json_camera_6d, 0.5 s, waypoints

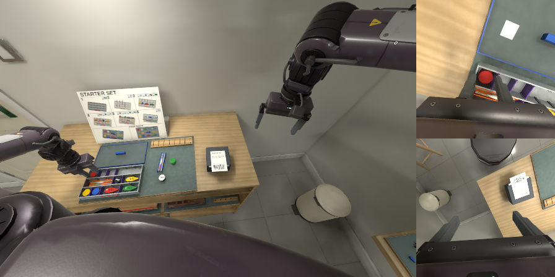R 229 -37 487, 0 61 80, -97 -19 14, 110. L -574 167 700, 0 61 80, 93 -29 22, 38. Base. Camera 1553, 0 -60 -80
{"right": {"position": [0.229, -0.037, 0.487], "rotation": [-0.233, 0.774, -0.589, -0.972, -0.186, 0.141], "gripper": 0.110}, "left": {"position": [-0.574, 0.167, 0.700], "rotation": [-0.363, -0.742, 0.563, 0.932, -0.287, 0.222], "gripper": 0.038}, "base": [0.000, 0.000, 0.000]}

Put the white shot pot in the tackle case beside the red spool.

{"right": {"position": [0.229, -0.037, 0.487], "rotation": [-0.233, 0.774, -0.589, -0.972, -0.186, 0.140], "gripper": 0.110}, "left": {"position": [-0.438, 0.160, 0.680], "rotation": [-0.362, -0.742, 0.564, 0.932, -0.287, 0.222], "gripper": 0.041}, "base": [0.000, 0.000, 0.000]}
